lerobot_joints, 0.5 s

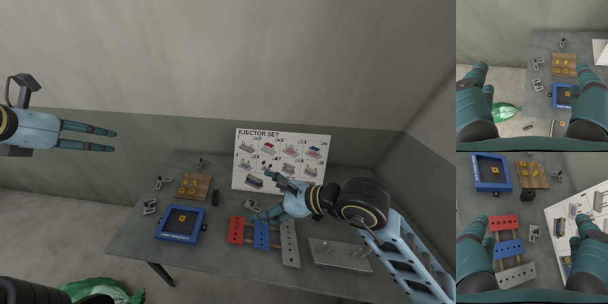R joints 33 35 -34 134 -122 79 -116, 423 -16 246, 36 66 -66, 92 -12 38, 112, tips 19 -66 131, 19 66 131, -19 66 131, -19 -66 131. L joints 92 124 -48 138 -83 80 -62, 339 445 421, 70 21 -68, 21 -97 -8, 112, tips 19 66 131, 19 -66 131, -19 -66 131, -19 66 131. Torso joints 761. Base. Camera 135 24 624, 76 20 -62, 26 -97 0
{"right_j1.pos": 33.3, "right_j2.pos": 34.7, "right_j3.pos": -33.9, "right_j4.pos": 133.6, "right_j5.pos": -121.7, "right_j6.pos": 79.1, "right_j7.pos": -116.4, "right_grip.pos": 100, "right_thumb_x.pos": 18.6, "right_thumb_y.pos": -65.8, "right_thumb_z.pos": 131.2, "right_index_x.pos": 18.6, "right_index_y.pos": 65.7, "right_index_z.pos": 131.2, "right_middle_x.pos": -18.6, "right_middle_y.pos": 65.7, "right_middle_z.pos": 131.2, "right_ring_x.pos": -18.6, "right_ring_y.pos": -65.7, "right_ring_z.pos": 131.2, "left_j1.pos": 92.0, "left_j2.pos": 124.2, "left_j3.pos": -48.2, "left_j4.pos": 138.0, "left_j5.pos": -83.5, "left_j6.pos": 79.5, "left_j7.pos": -62.3, "left_grip.pos": 100, "left_thumb_x.pos": 18.6, "left_thumb_y.pos": 66.1, "left_thumb_z.pos": 131.0, "left_index_x.pos": 18.6, "left_index_y.pos": -66.2, "left_index_z.pos": 131.0, "left_middle_x.pos": -18.6, "left_middle_y.pos": -66.2, "left_middle_z.pos": 131.0, "left_ring_x.pos": -18.6, "left_ring_y.pos": 66.2, "left_ring_z.pos": 131.0, "t1.pos": 761.2, "forward.pos": 0.0, "left.pos": 0.0, "turn_left.pos": 0.0}

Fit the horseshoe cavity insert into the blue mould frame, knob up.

{"right_j1.pos": 30.4, "right_j2.pos": 37.8, "right_j3.pos": -29.8, "right_j4.pos": 134.9, "right_j5.pos": -118.8, "right_j6.pos": 78.3, "right_j7.pos": -114.9, "right_grip.pos": 79, "right_thumb_x.pos": 18.6, "right_thumb_y.pos": -51.2, "right_thumb_z.pos": 130.6, "right_index_x.pos": 18.6, "right_index_y.pos": 51.7, "right_index_z.pos": 130.6, "right_middle_x.pos": -18.6, "right_middle_y.pos": 51.7, "right_middle_z.pos": 130.6, "right_ring_x.pos": -18.6, "right_ring_y.pos": -51.7, "right_ring_z.pos": 130.6, "left_j1.pos": 89.7, "left_j2.pos": 120.9, "left_j3.pos": -44.9, "left_j4.pos": 135.1, "left_j5.pos": -82.2, "left_j6.pos": 83.4, "left_j7.pos": -58.3, "left_grip.pos": 79, "left_thumb_x.pos": 18.5, "left_thumb_y.pos": 51.5, "left_thumb_z.pos": 131.5, "left_index_x.pos": 18.6, "left_index_y.pos": -52.1, "left_index_z.pos": 131.4, "left_middle_x.pos": -18.6, "left_middle_y.pos": -52.1, "left_middle_z.pos": 131.4, "left_ring_x.pos": -18.6, "left_ring_y.pos": 52.1, "left_ring_z.pos": 131.4, "t1.pos": 761.2, "forward.pos": 0.0, "left.pos": 0.0, "turn_left.pos": 0.0}
